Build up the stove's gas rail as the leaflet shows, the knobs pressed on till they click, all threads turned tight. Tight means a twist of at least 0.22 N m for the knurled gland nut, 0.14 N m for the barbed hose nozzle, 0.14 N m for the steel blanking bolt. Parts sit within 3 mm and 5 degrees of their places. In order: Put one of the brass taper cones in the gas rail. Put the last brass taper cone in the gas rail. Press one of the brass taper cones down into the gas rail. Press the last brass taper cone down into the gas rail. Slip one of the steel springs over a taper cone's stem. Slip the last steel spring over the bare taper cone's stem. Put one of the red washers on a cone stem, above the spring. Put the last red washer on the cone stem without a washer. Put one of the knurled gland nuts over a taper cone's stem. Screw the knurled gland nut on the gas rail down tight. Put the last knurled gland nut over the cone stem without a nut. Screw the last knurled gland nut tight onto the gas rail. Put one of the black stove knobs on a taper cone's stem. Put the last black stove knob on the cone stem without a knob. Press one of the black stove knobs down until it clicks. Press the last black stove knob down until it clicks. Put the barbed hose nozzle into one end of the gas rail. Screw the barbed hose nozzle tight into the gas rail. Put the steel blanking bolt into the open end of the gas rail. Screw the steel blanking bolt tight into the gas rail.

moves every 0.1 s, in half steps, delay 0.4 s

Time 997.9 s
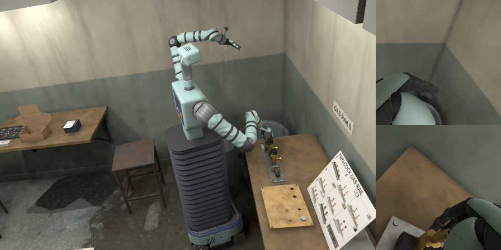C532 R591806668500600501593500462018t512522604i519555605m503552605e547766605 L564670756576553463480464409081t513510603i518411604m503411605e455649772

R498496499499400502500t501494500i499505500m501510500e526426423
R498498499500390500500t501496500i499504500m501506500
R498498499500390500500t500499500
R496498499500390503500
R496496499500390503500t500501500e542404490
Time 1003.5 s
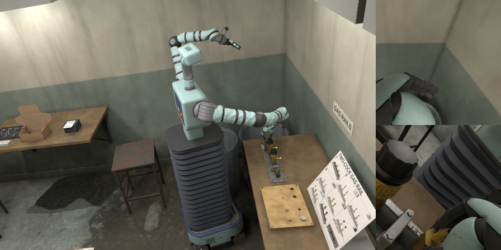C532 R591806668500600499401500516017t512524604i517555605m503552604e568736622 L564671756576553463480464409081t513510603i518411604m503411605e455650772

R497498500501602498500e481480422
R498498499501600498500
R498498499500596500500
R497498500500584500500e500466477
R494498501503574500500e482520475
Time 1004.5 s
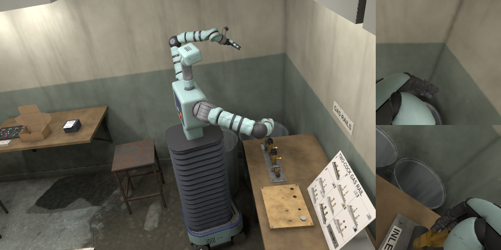C532 R591806668500600500540501592017t510524604i517555605m502553604e562730584 L564671756576553463480464409081t513510603i518411604m503411605e455649772

R501496498498546499500t513524491
R503498497498542499500
R500496497500542500500t515525491
R498496496500540500500
R498496496498526499500t517525490m500493497
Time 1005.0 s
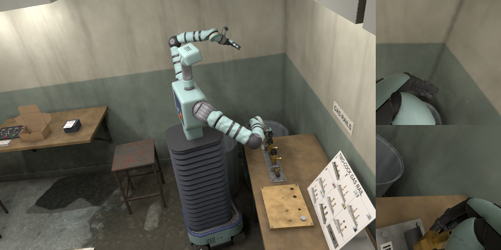C532 R591806668500600500589500546016t504525603i518553605m503554605e555747585 L564671757576553463480464409081t513510603i518411604m503411605e455649772

hold
Rt519525490
hold
Rt521525490
R500496497500512500500
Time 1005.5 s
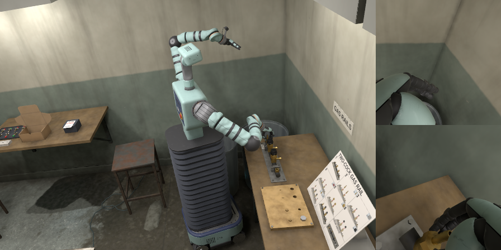C532 R591806668500600500599500517015t503525603i518553605m504553605e553754590 L564671757576553463480464409081t513510603i518411604m503411605e455649772

R498496499500520500500
hold
R497496497499506502500
hold
hold
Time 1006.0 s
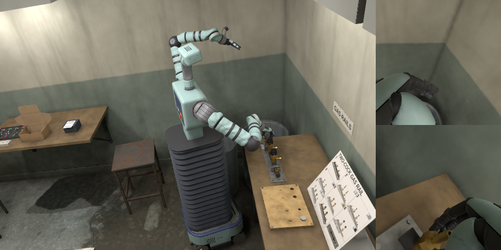C532 R591806668501600500599499512016t504525603i519553605m504553605e553755591 L564670756576553463480464409081t513510603i518411604m503411605e455649772

Rt515520494i498488496m500495498
Rt506507499i499496499m500498499
Rt500499500i500501500m500501500
Rt501498500i500501500m500501500
Rt501498500i500502500m500501500
Rt501497500i500502500m500502500
R498498499t503493501i499505500m500505500
Rt506489501i499512500m500510500
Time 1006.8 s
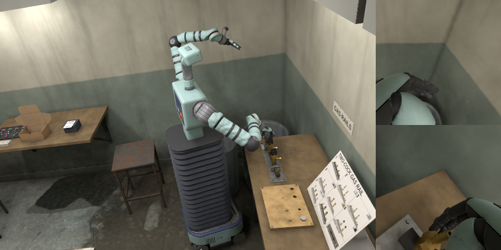C532 R591806668500600500600500509017t502525603i519554605m504554605e552756592 L564671756576553463480464409081t513510603i518411604m503411605e455650772

R498498499t507491501i498511500
Rt506495501i499505500
Rt504499501i499499500
Rt503500500i500498500
R498494499
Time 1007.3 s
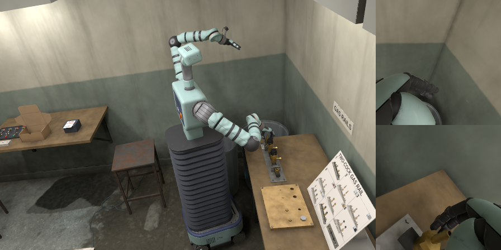C532 R591806668500600500600500508030t505517604i519561605m504560605e552756593 L564670756576553463480464409081t513510603i518411604m503411605e455649772

R498482499t501500500
R498466499e510484498
R498458499
R498454499
R498446490
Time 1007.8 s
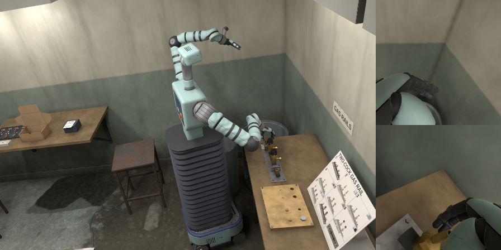C532 R591806668500600500600500508040t512513604i518566605m504566605e552756593 L564671756576553463480464409081t513510603i518411604m503411605e455649772

R499442476500502500500
R502446447500508500500
R503452417500512500500
R502462399500512500500e476454419
R503472394500512500500
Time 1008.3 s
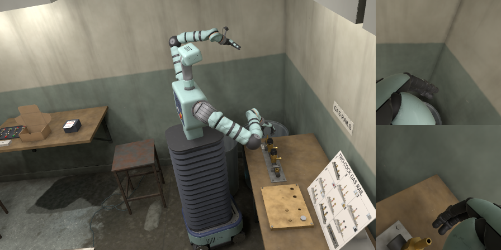C532 R591795667500600500600500508040t512513605i518566605m504566605e555752591 L564671756576553463480464409081t513510603i518411604m503411605e455649772

R503480392500512500500
R503484392500512500500
R503488392499512502500
R505490393499510502500
R505492393498510499500
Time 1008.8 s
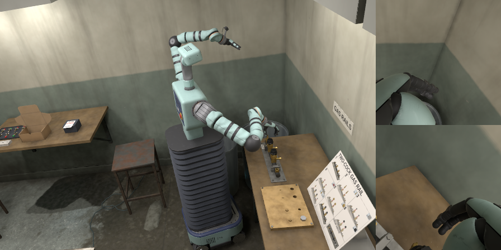C532 R592784645500600500600500499040t512513605i518566605m504566605e550741573 L564670756576553463480464409081t513510603i518411604m503411605e455649772

R503494392498512499500
R503496392500512500500
R503498392500510500500
R503500392498510499500
R503502392498512499500
